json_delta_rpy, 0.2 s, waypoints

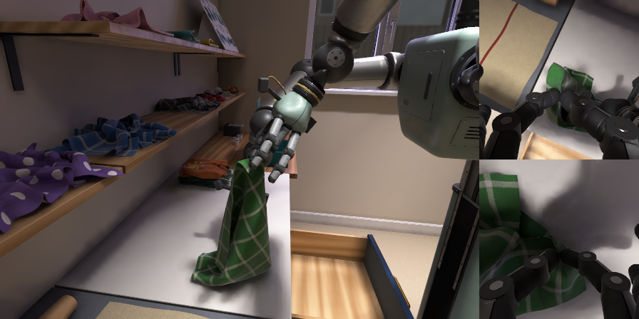R 567 111 822, 20 0 -98, 1 -100 0, 0, tips 0 -9 145, 23 77 145, 0 8 147, -23 79 145. L 509 247 1091, 58 21 -79, 35 -94 1, 0, tips 0 10 145, 23 -78 145, 0 -6 148, -23 -77 145. Base. Camera 445 796 1268, 16 -93 -32, -98 -18 2

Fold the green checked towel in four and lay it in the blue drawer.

{"right": {"position": {"x": -3.3, "y": -12.9, "z": 15.5}, "rotation": {"roll": 0.1, "pitch": -2.7, "yaw": -0.1}, "thumb": {"thumb_x": 0.0, "thumb_y": 32.5, "thumb_z": -21.6}, "index": {"index_x": 0.0, "index_y": 0.2, "index_z": -0.1}, "middle": {"middle_x": 0.0, "middle_y": -47.8, "middle_z": -38.6}, "ring": {"ring_x": 0.0, "ring_y": 0.0, "ring_z": -0.1}}, "left": {"position": {"x": 0.0, "y": 0.1, "z": -0.1}, "thumb": {"thumb_x": 0.0, "thumb_y": -18.5, "thumb_z": -9.5}, "index": {"index_x": 0.0, "index_y": -0.4, "index_z": -0.2}, "middle": {"middle_x": 0.0, "middle_y": 29.0, "middle_z": -17.0}, "ring": {"ring_x": 0.0, "ring_y": 0.2, "ring_z": 0.3}}}
